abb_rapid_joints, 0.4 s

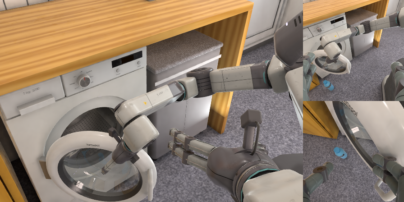R joints 90 25 -63 93 -147 98 -6, 736 -94 616, 45 -21 -87, -50 -86 -5, 68, tips 0 -44 145, 12 40 147, -12 42 147. L joints 73 56 -2 129 -64 82 -111, 465 140 997, 19 -85 -48, -98 -14 -14, 126, tips 0 75 145, 12 -74 147, -12 -74 147. Torso joints 18. Camera 535 471 1342, 10 -78 -62, -99 -13 0
T_ROB_R: MoveAbsJ [89.8,25.4,-63.1,93.4,-146.6,98.2,-6.4], vmax, fine, tool0;
T_ROB_R: g_MoveTo 67.6;
T_ROB_R: Set_thumb [0.0,-43.6,145.4];
T_ROB_R: Set_index [11.5,40.5,146.5];
T_ROB_R: Set_middle [-11.5,41.6,146.7];
T_ROB_L: MoveAbsJ [73.3,55.6,-2.4,128.7,-63.9,81.7,-111.3], vmax, fine, tool0;
T_ROB_L: g_MoveTo 126.1;
T_ROB_L: Set_thumb [0.0,75.2,145.4];
T_ROB_L: Set_index [11.5,-74.1,146.5];
T_ROB_L: Set_middle [-11.5,-74.1,146.5];
Set_torso [18.2];

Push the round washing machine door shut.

T_ROB_R: MoveAbsJ [92.6,35.9,-68.9,99.1,-146.6,95.2,-3.0], vmax, fine, tool0;
T_ROB_R: g_MoveTo 68.2;
T_ROB_R: Set_thumb [0.0,-43.3,145.4];
T_ROB_R: Set_index [11.5,41.7,146.6];
T_ROB_R: Set_middle [-11.5,41.7,146.6];
T_ROB_L: MoveAbsJ [73.1,55.6,-2.3,128.7,-63.9,81.7,-111.4], vmax, fine, tool0;
